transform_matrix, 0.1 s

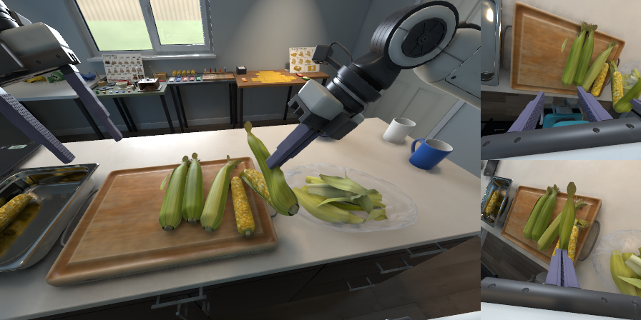R 403 -147 209, 18 48 -86, 20 -88 -44, 2. L 457 201 272, -16 -25 -96, 33 -92 19, 76. Base. Head -12 41. Camera 153 -18 453, 74 -16 -66, -21 -98 0
right matrix: 0.964 0.197 0.179 0.403 0.090 -0.875 0.476 -0.147 0.250 -0.442 -0.861 0.209; gripper: 0.002
left matrix: 0.931 0.330 -0.156 0.457 0.286 -0.925 -0.252 0.201 -0.227 0.190 -0.955 0.272; gripper: 0.076
base: 0.000 0.000 0.000
head: -0.208 0.716

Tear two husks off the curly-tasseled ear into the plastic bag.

right matrix: 0.916 0.351 0.195 0.399 0.203 -0.824 0.528 -0.143 0.346 -0.444 -0.826 0.239; gripper: 0.000
left matrix: 0.870 0.438 -0.225 0.458 0.351 -0.872 -0.341 0.173 -0.346 0.218 -0.912 0.274
head: -0.210 0.716
